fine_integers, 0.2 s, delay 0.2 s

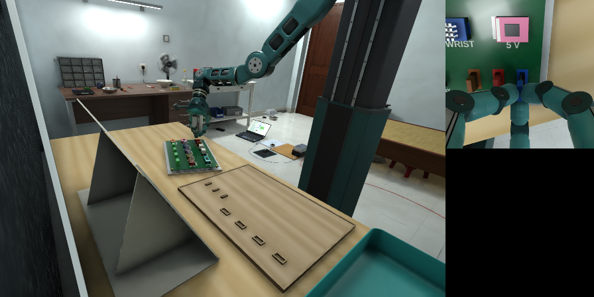R 374 -327 56, 0 0 -100, -61 -79 0, 2, tips 0 -10 151, 8 5 152, -8 5 152. Base. Camera 681 582 400, -40 -83 -39, -91 41 7
37357,-32659,5570,-29730,10065,83,232,0,-960,15113,834,482,15168,-793,458,15154,0,0,0

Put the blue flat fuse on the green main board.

37193,-32956,5111,-29248,9894,140,158,0,347,14387,-1050,-609,13885,922,-572,14017,-3,0,-3
